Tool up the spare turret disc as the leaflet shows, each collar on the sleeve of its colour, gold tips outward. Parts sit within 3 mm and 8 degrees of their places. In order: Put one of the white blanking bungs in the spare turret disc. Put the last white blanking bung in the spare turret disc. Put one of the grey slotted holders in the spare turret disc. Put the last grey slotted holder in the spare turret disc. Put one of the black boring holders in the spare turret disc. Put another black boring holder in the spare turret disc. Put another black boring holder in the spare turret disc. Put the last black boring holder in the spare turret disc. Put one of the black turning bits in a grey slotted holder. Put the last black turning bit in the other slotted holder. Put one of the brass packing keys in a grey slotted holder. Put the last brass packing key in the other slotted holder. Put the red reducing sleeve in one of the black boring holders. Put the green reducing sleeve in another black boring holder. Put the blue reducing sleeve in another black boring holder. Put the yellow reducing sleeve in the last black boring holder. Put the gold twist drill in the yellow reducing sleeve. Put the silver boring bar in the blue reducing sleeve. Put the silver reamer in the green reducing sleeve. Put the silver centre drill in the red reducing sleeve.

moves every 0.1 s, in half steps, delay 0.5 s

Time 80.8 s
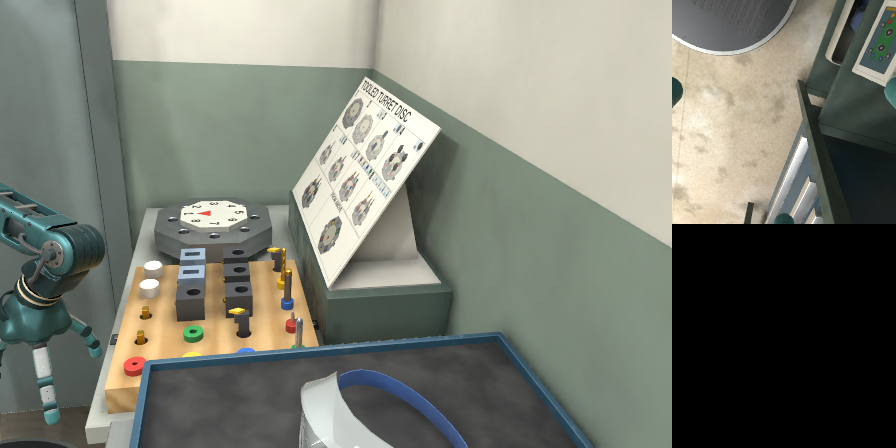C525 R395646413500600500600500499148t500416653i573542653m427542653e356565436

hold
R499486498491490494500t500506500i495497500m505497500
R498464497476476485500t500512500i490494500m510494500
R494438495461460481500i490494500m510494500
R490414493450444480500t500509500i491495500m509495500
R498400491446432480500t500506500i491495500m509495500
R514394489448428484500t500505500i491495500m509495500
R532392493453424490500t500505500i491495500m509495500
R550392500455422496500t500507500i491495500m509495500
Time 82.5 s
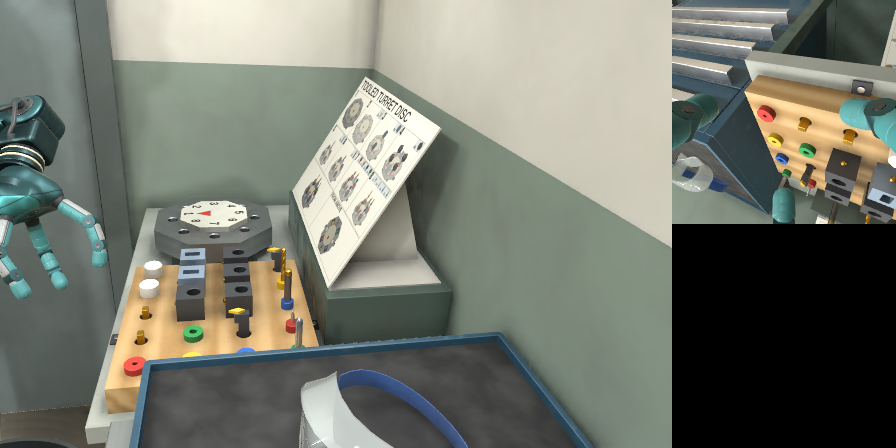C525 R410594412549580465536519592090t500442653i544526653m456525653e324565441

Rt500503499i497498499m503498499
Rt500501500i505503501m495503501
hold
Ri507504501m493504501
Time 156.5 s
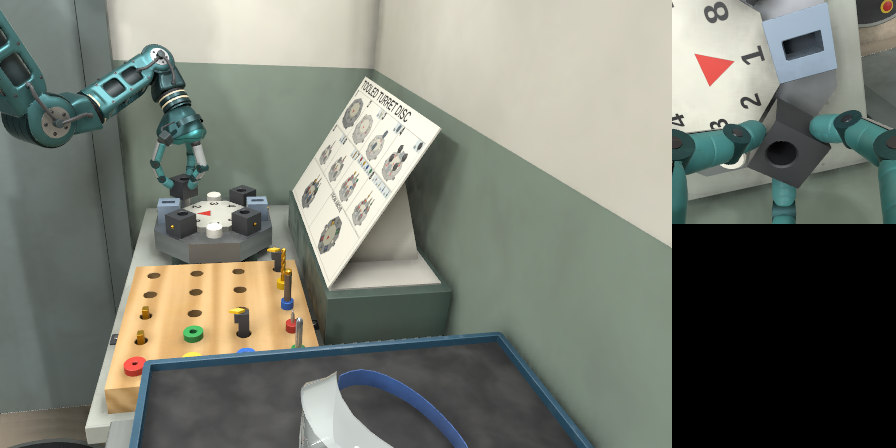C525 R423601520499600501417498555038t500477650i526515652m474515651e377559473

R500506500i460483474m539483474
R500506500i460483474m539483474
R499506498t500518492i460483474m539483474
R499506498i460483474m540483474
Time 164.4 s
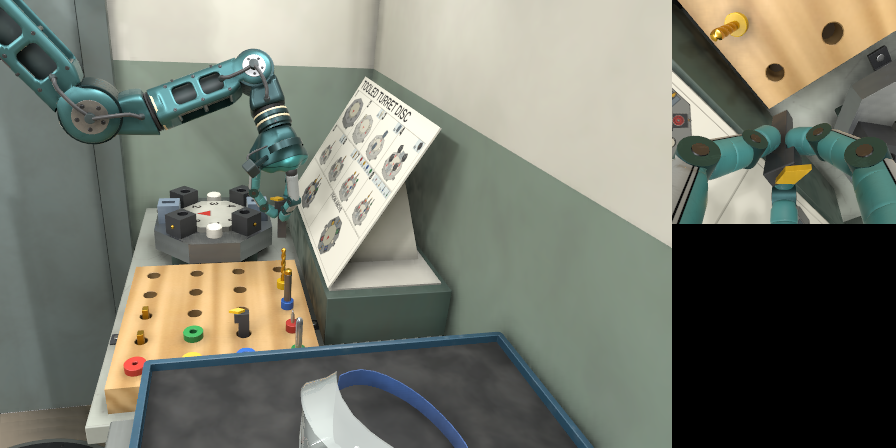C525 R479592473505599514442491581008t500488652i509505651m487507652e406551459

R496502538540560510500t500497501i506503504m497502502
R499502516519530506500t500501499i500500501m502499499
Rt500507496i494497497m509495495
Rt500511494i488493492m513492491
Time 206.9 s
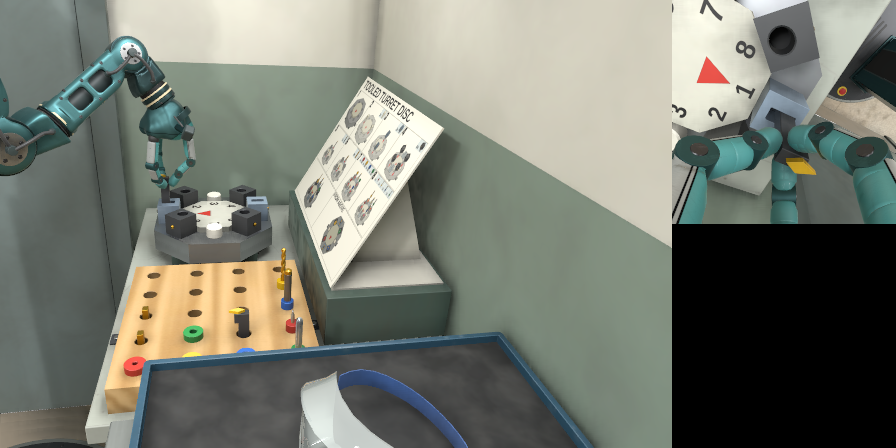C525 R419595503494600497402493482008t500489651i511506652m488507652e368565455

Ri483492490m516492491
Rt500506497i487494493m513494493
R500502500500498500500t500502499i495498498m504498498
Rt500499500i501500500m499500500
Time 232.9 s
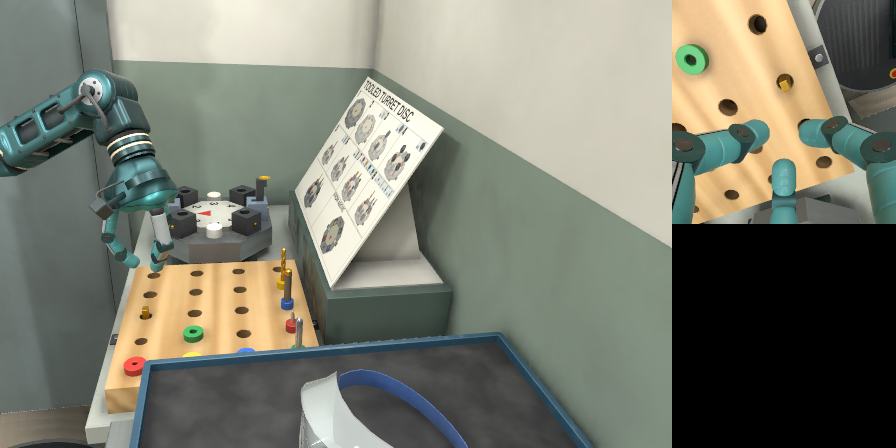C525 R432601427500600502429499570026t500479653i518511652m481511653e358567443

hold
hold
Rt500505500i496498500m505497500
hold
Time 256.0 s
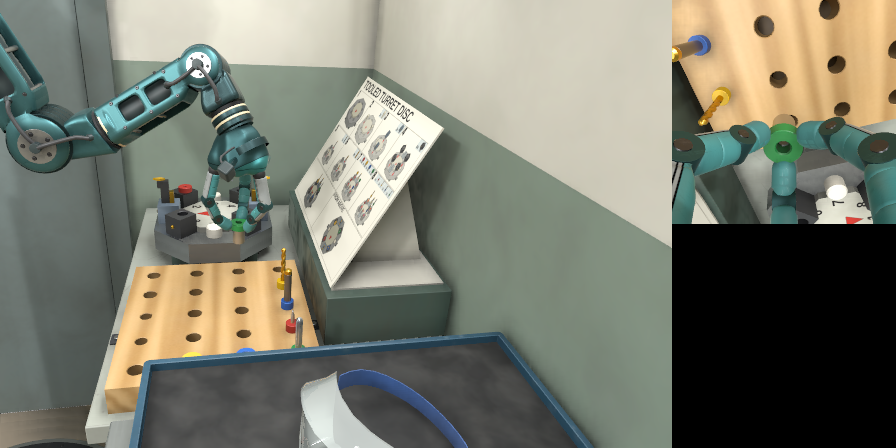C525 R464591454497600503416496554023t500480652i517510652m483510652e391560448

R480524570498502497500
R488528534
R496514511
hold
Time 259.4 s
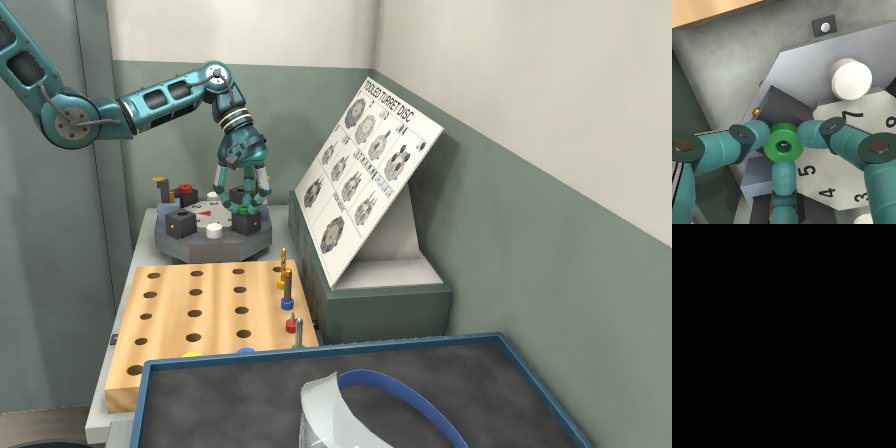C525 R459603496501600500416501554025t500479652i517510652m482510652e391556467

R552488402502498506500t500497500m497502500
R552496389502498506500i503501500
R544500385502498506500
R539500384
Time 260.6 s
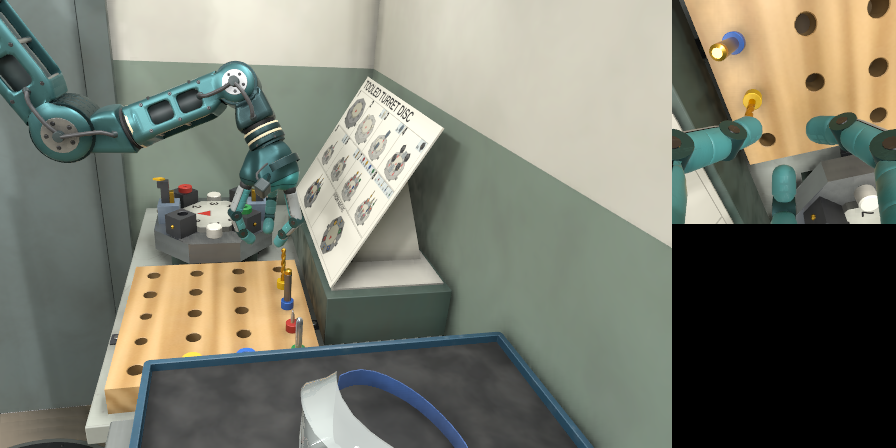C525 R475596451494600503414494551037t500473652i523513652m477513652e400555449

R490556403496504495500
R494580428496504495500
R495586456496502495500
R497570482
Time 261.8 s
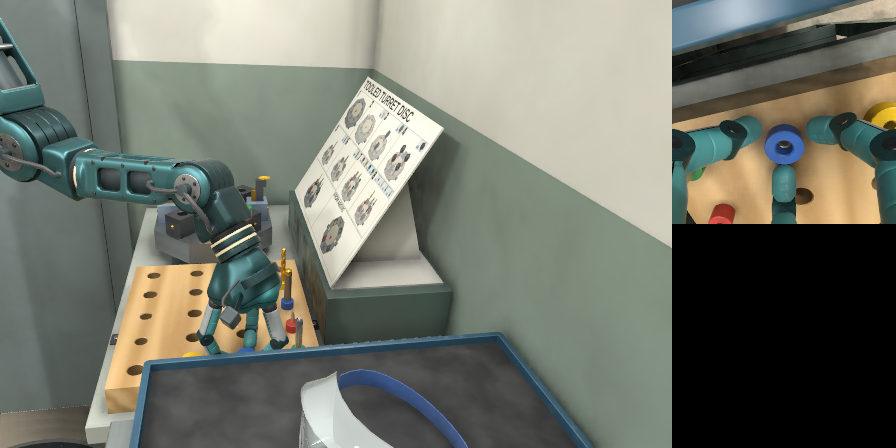C525 R474618401500600500415500553037t500473653i523514652m477513652e397557431

Rt500506500i495497500m505497500
Rt500501500m505497500
Rt500503498i497498498m503498498
R500504500t500508496i491495495m509495495
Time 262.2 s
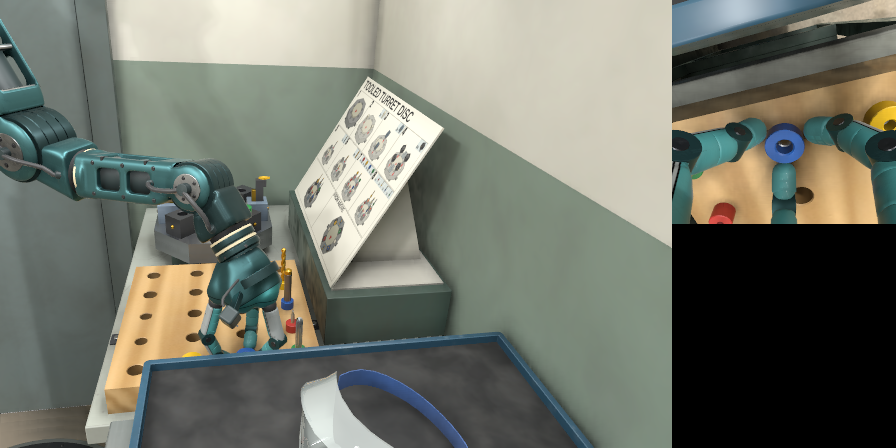C525 R474618401501600500415501553031t500477653i521512653m479512653e396557431

Rt500514494i485491492m515491492
Rt500515493i483490491m517490491
R500490500
R498470501t500513494
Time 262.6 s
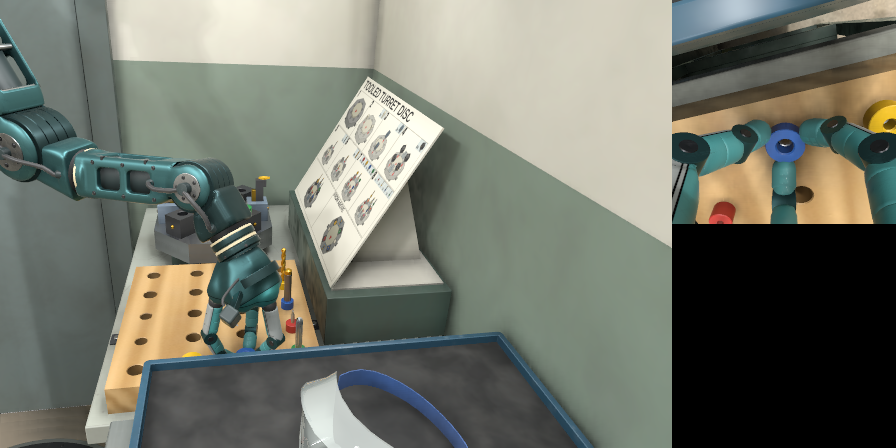C525 R474618401501600500415501553025t500480653i519511653m482510653e396557431

R501448502
R500438503
R500428517501498502500
R498414541
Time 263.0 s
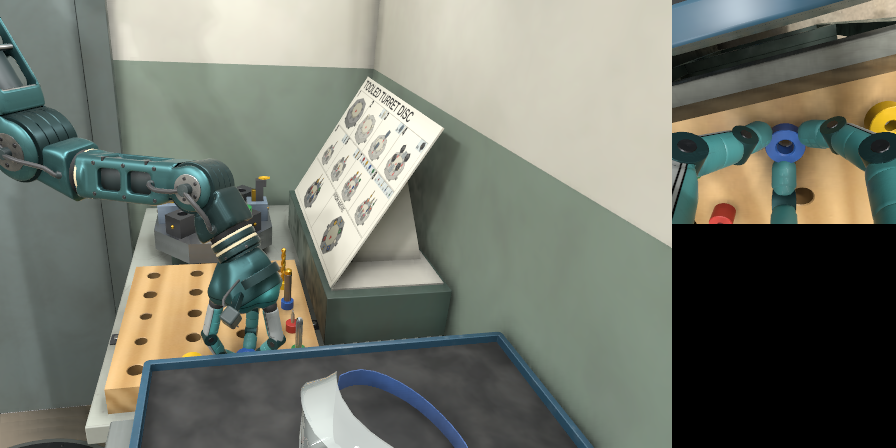C525 R474618401500600500415500553022t500481652i518510652m483510652e397557431

R497418570501496504500
R491440599502496506500
R484464614502496506500
R478482621
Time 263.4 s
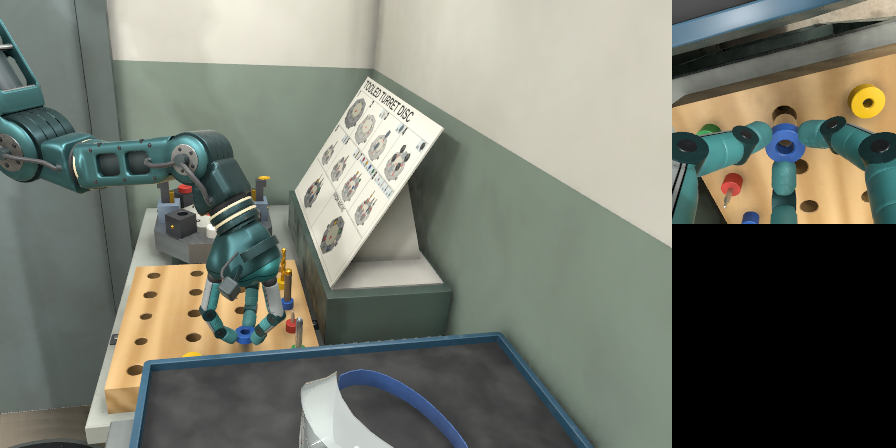C525 R474607402500600500415500553022t500481652i518510652m483510652e396557431

R469494620501498504500
R462498617501498504500
R456500615
R448500611
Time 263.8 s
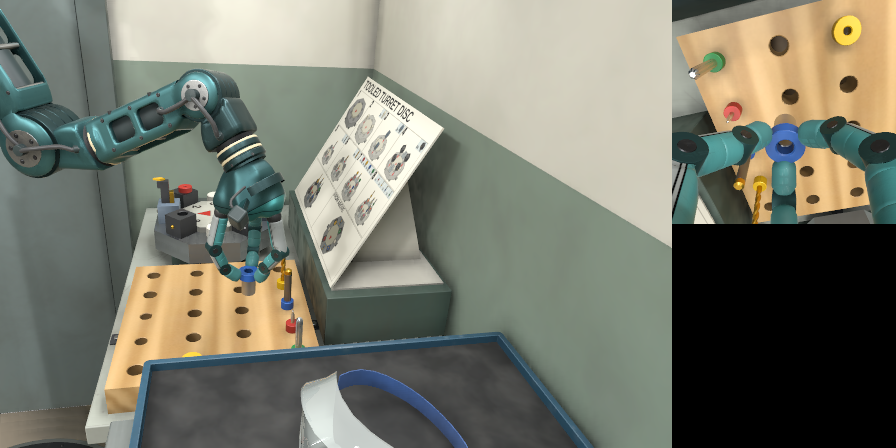C525 R473592419498600501414498551022t500481652i518510652m483510652e398557436

R440500607
R435500603500500500500
R428500598
R419500592499500498500
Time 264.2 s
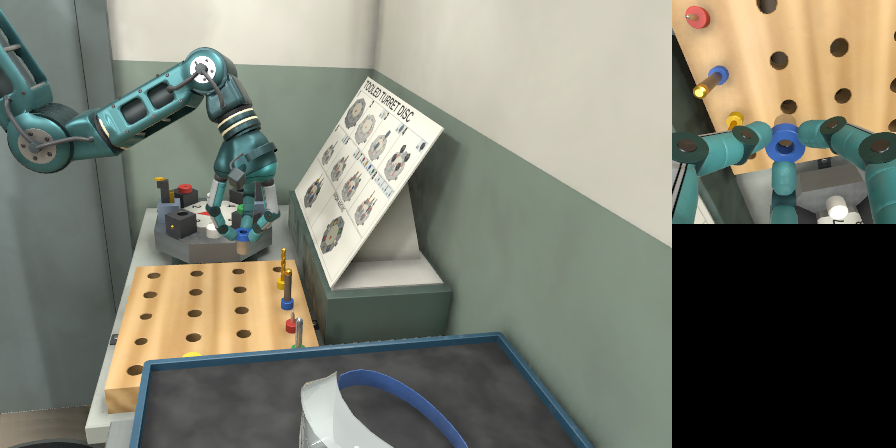C525 R466590445496600501413496549022t500481652i518510652m483510652e394559446

R411500585500502497500
R405500577500504497500
R420508559500502497500
R447526536500502497500
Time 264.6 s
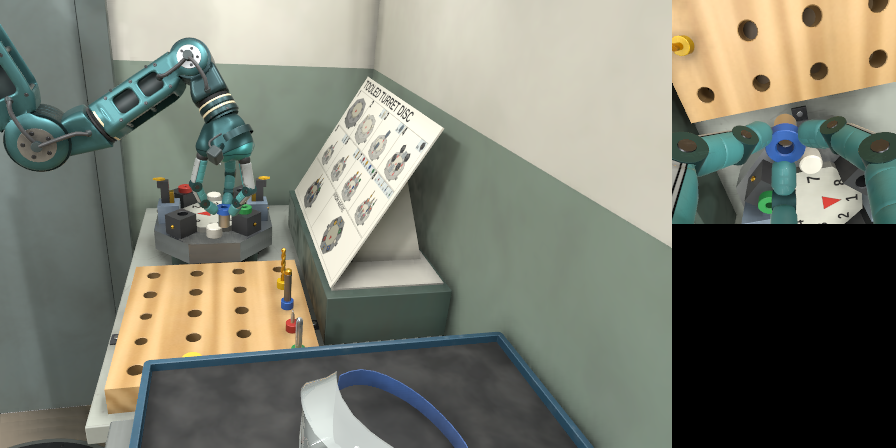C525 R455590465496600500413496550022t500481652i518510652m483510652e387561453

R475530513
R492516503
hold
hold
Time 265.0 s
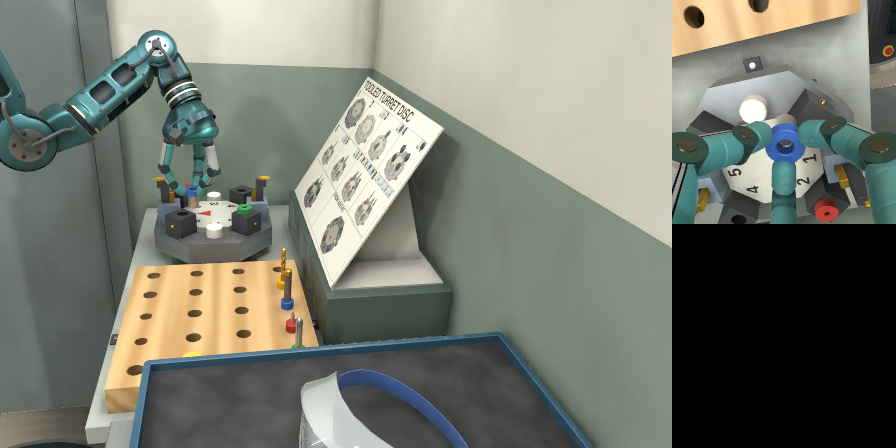C525 R435591487499600499414500551022t500481652i518510652m483510652e377563457

hold
R500502500
R502506499
R502510499
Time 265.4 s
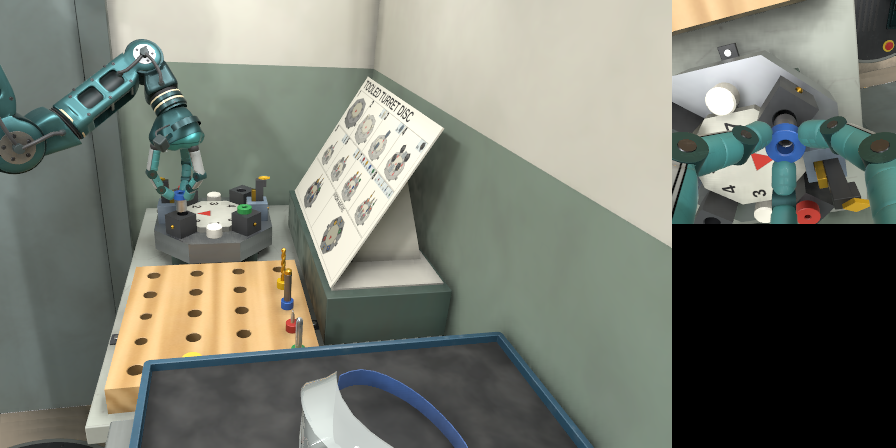C525 R429595490501600499414501552022t500481652i518510652m483510652e372565456

R502510499
R500510500
R500510500
R500510500
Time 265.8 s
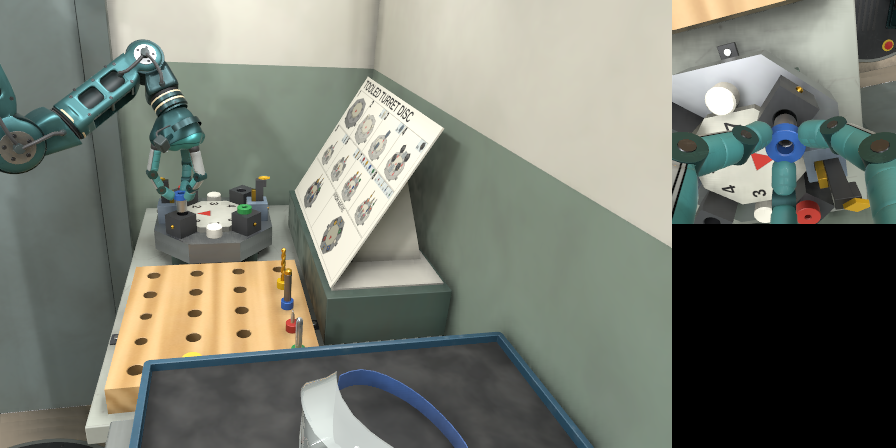C525 R430595490500600500414500552022t500481652i518510652m483510652e372564456

R500510500
R500510500
R500510500
R500510500
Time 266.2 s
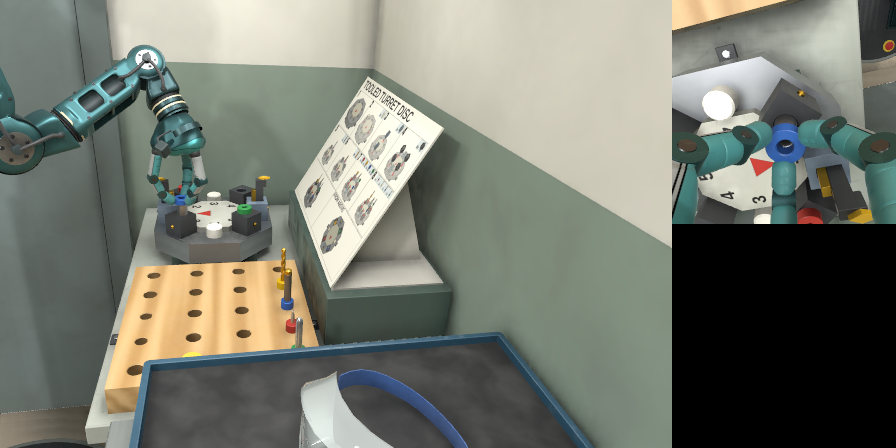C525 R430597490500600500414500552022t500481652i518510652m483510652e371565456

R500510500
R500510500
R500510500
R500508500
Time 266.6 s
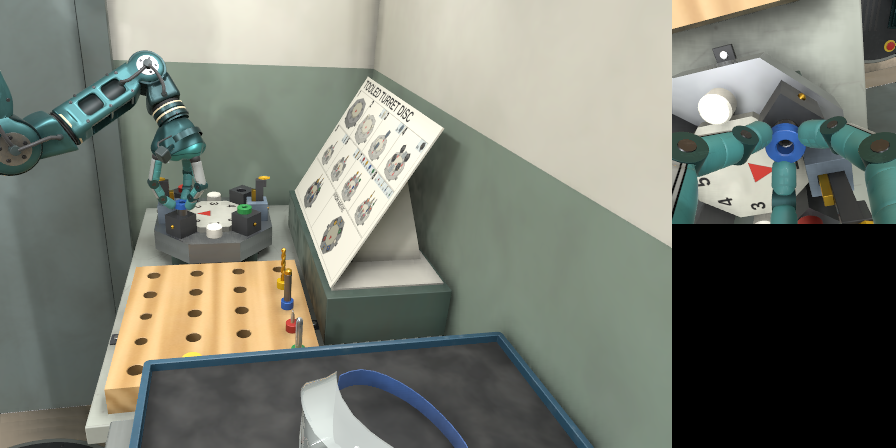C525 R430600490500600500414500552022t500481652i518510652m483510652e371565455

R500504500
hold
hold
R500500500500498500500t500507497i492495496m508495496
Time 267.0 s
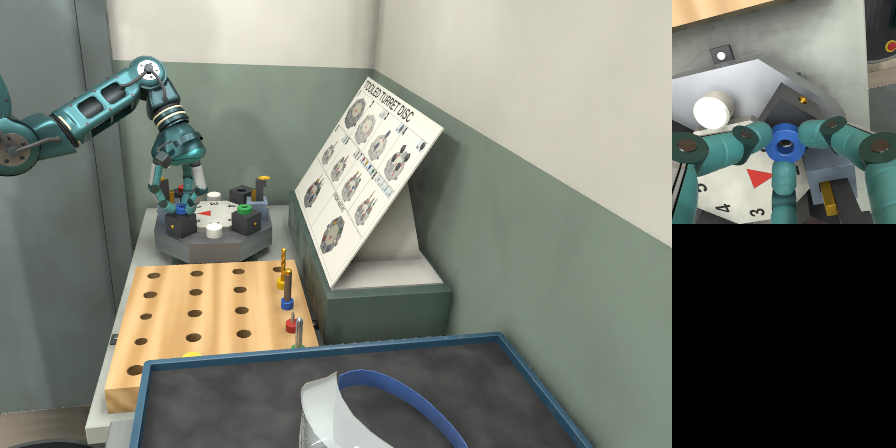C525 R430602490500600500414500552022t500481652i518510652m483510652e370565455

Rt500499500i499500500m501500500
R500500500500498500500i501500500m499500500
R502498499t500498500i501501500m499501500
R505480494t500498500i502501500m498501500
R516460485t500498500i502501500m498501500
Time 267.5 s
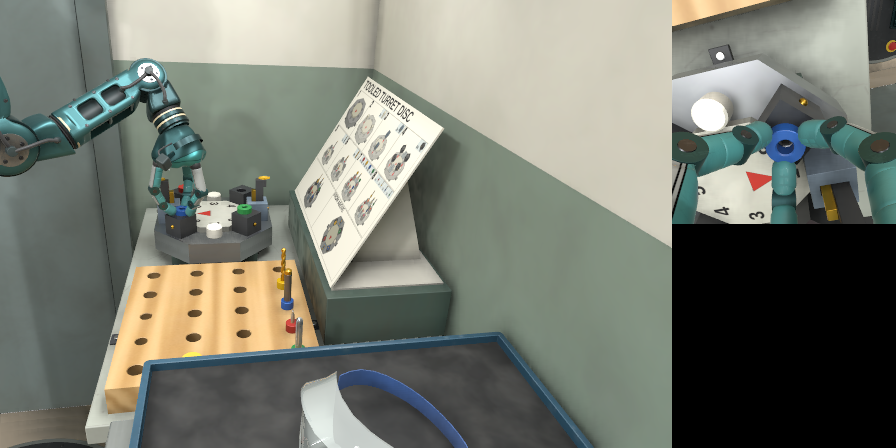C525 R430603490500600500414500552022t500481652i518510652m483510652e370565455

R542468456501502504500t500494500i505503500m496503500
R567486426502504506500i503502500
R575496407502504506500
R569500399501504504500
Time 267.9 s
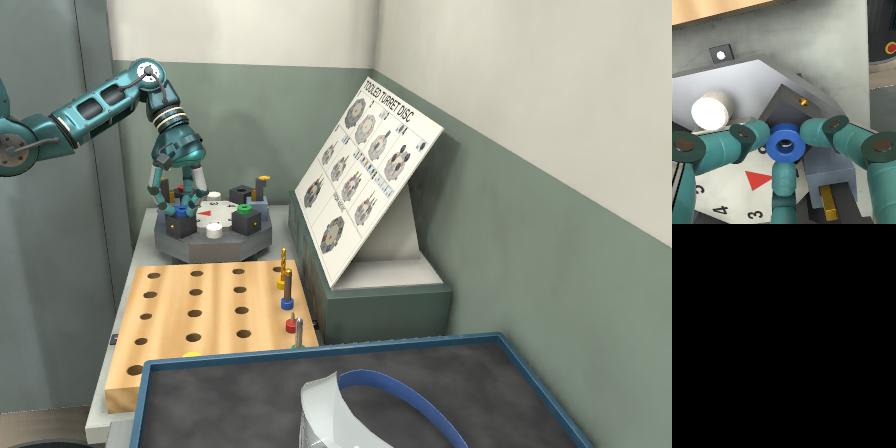C525 R430603490500600500414500550027t500479653i520511653m481511653e370565454

R563500394501506502500
R555500390500506500500
R546500387500504500500
R539498384499504498500
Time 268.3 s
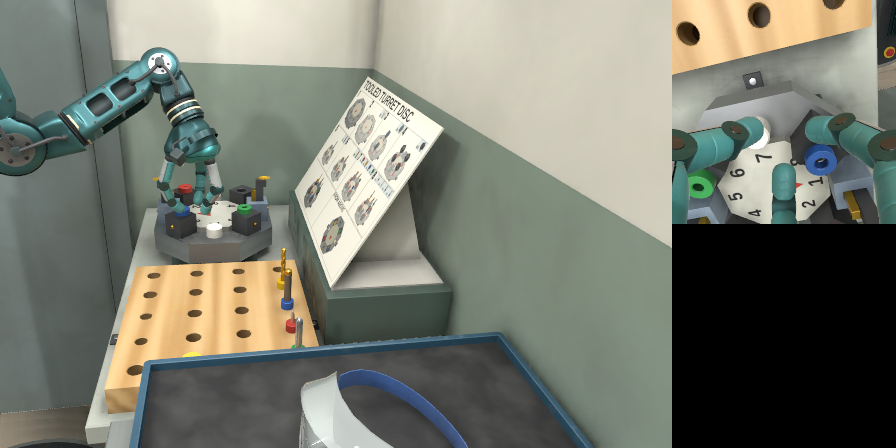C525 R438597481498600501414498552035t500474653i523513652m478513653e375564454

R529500381499506496500
R522500382499506496500
R515502379498506497500
R508506380498508497500
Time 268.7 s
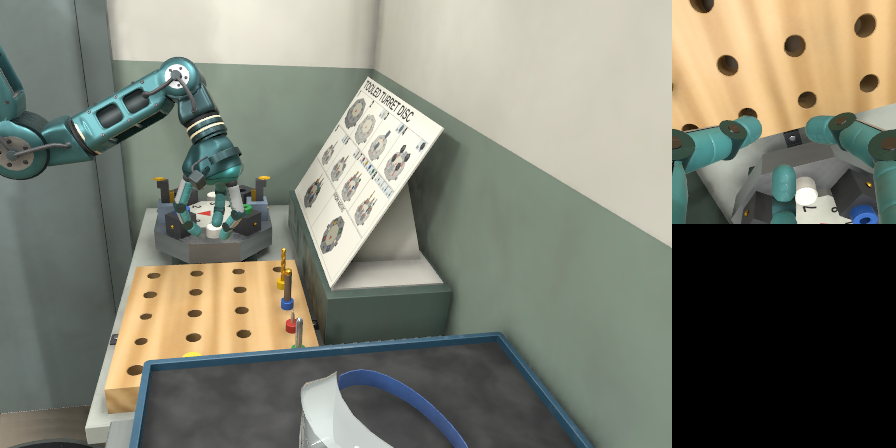C525 R451597457495600502417494555037t500473653i523513652m477514653e381563449

R499520384496508495500
R494540390496508495500
R490566413495506496500
R491582437496506498500
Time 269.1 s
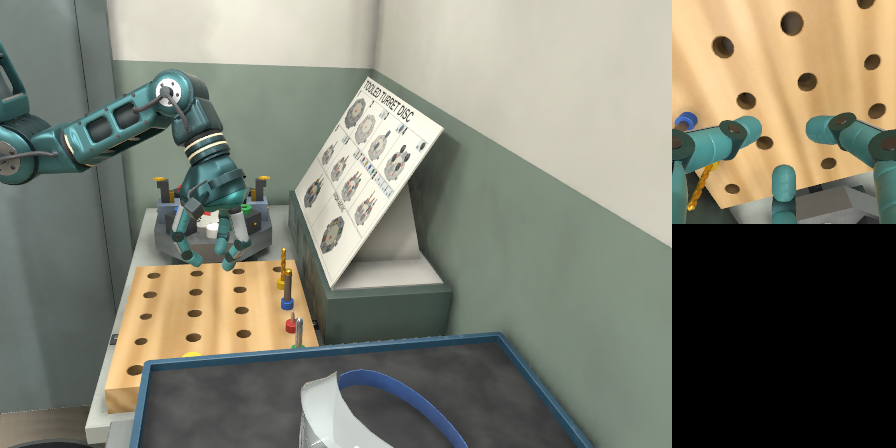C525 R458597428496600503419495558037t500473653i523513652m476514653e384563442

R493576468
R497558490
R498532501
R500510503499500498500
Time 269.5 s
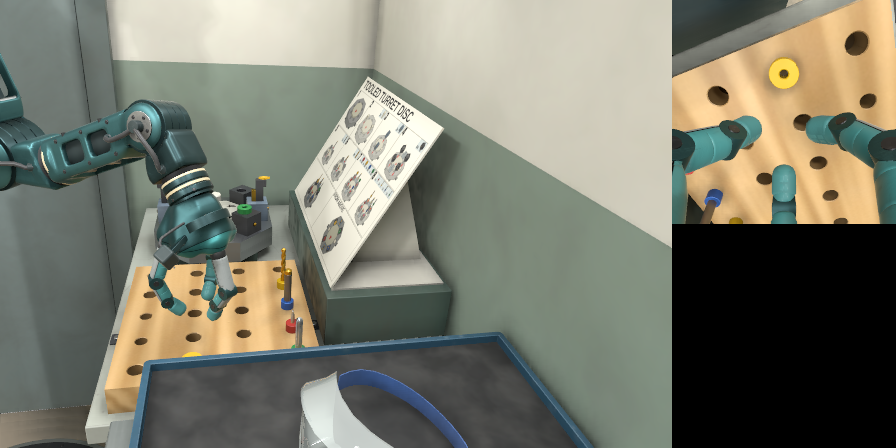C525 R458602406499600502422498562037t500473653i523513652m476514653e384562435

hold
hold
Rt500505500i496498500m504498500
hold
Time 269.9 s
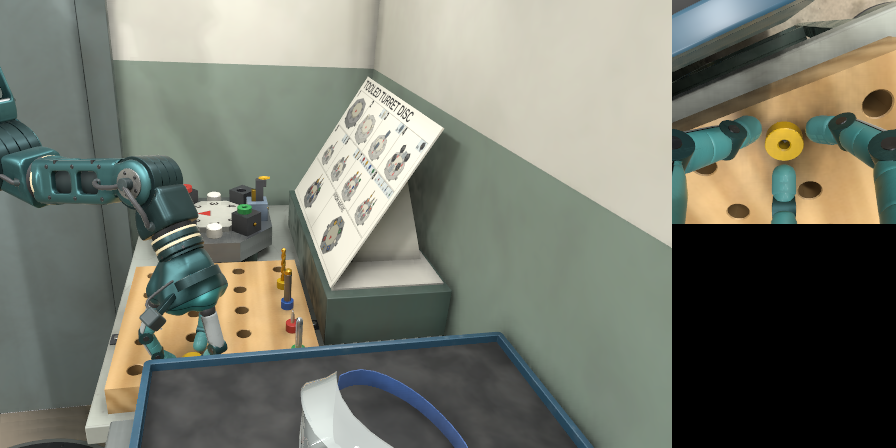C525 R456618397499600501424499565037t500473652i523513652m477514653e382563433

Rt500505500
Rt500505500i496498500m504497500
R500502500t500505500i496498500m504498500
Rt500505500i496498500m504498500
R500502500500500500500t500502499i497498499m503498499
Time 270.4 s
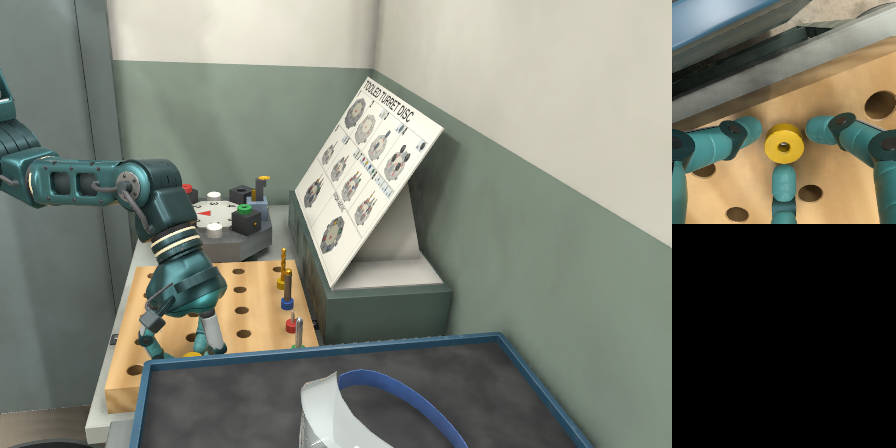C525 R456618397500600500424500565036t500474652i523513652m477513652e382563433

Rt500507496i491495495m509495495
Rt500512494i485491492m515491492
Rt500513494i484491491m516491491
R500490500
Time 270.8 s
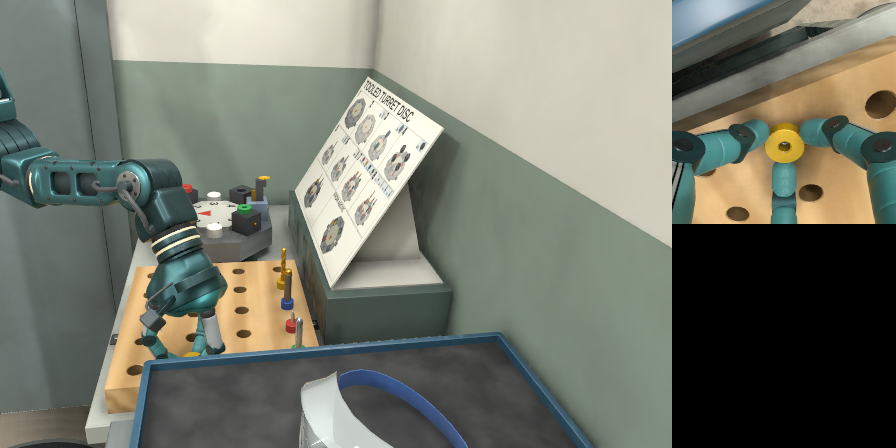C525 R456618397500600500424500565026t500479653i519511653m481511653e382563433

R500468500
R501440502
R504418505
R511404519501498502500
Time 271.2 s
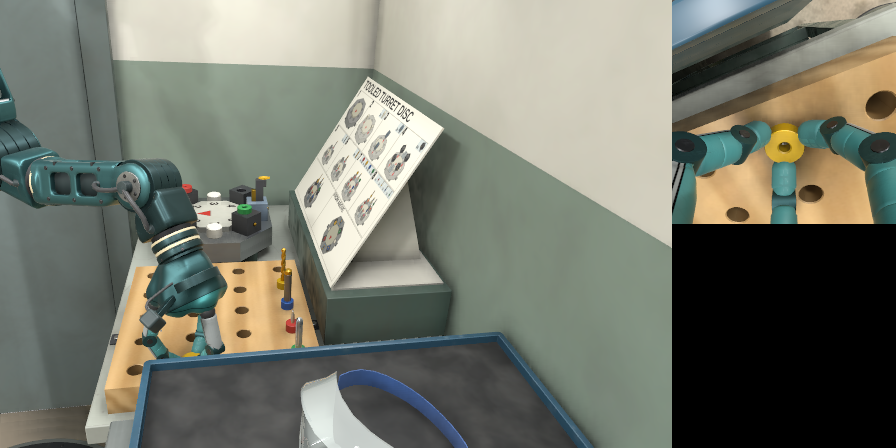C525 R456618397500600500424500565023t500481652i518510652m483510652e382563433

R521394539504496502500
R530400565505496504500
R540420587505496504500
R543442605506496505500
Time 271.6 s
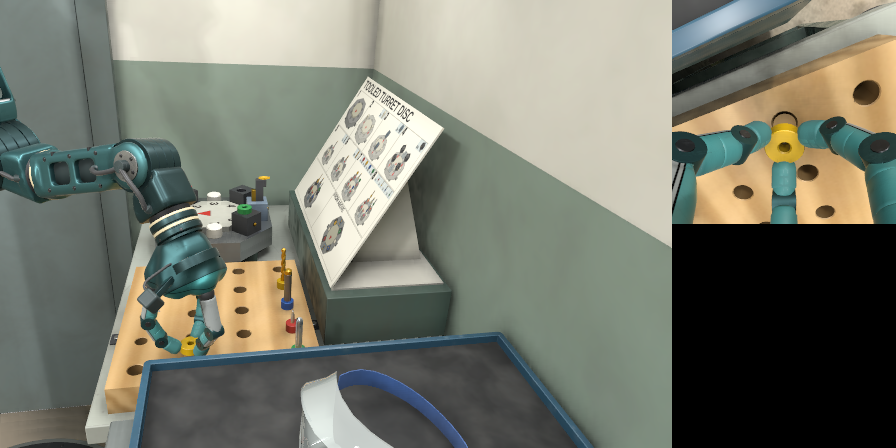C525 R456609397500600500424500565023t500481652i517510652m483510652e382563433

R540464617506498505500
R534480624505498504500
R528492626505498504500
R520496627
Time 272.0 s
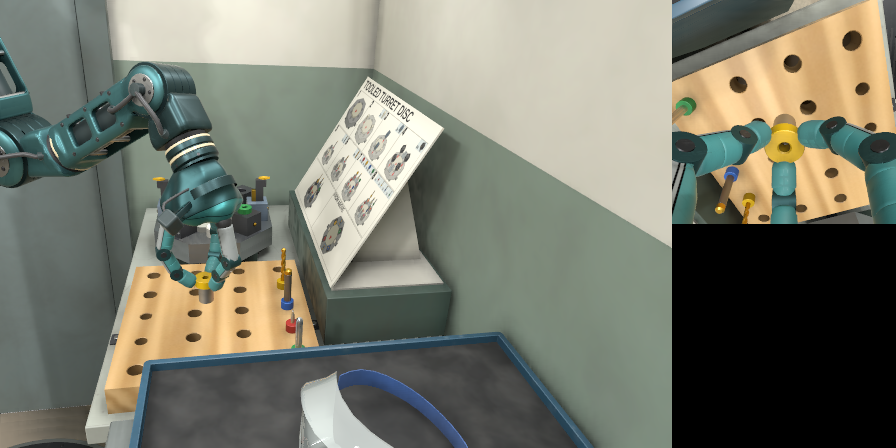C525 R461588408499600502422498563023t500481652i517510652m483510652e390560433

R512498628502500503500
R504500629
R499498630501498502500
R489498630500498500500
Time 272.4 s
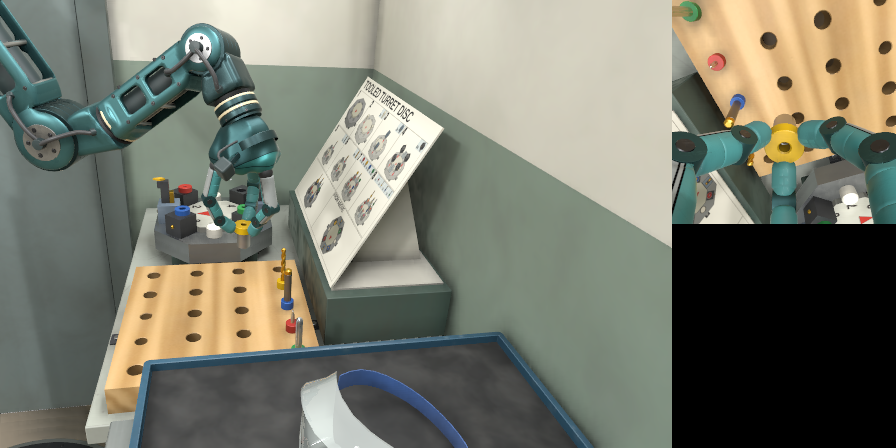C525 R470581433496600506421493561023t500481652i517510652m483510652e400556441

R482498627499498498500
R473500625
R466500625499498498500
R459498623496498498500
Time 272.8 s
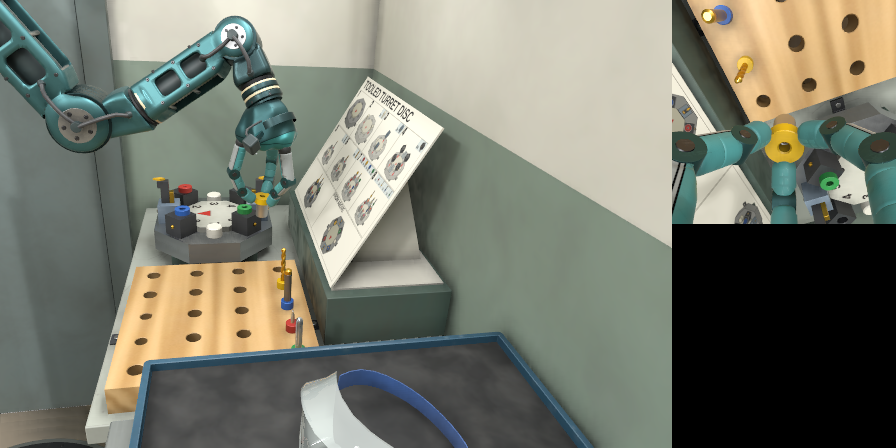C525 R473581461494600507421491561023t500481652i517510652m483510652e405552453

R452498620495498496500
R444502616496498495500
R438510611496498495500
R447526586496498495500
